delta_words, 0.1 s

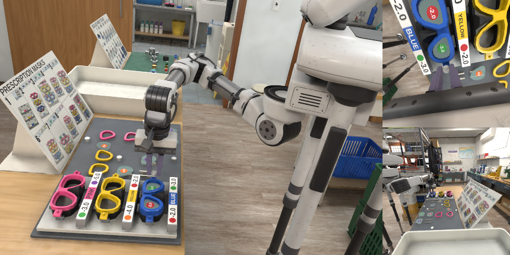R -47 538 743, 0 100 0, -100 0 -3, 17. Base. Camera 619, 5 46 89, 99 -11 0

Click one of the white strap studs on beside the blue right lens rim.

R down 9 near 1 close 8 B500500500
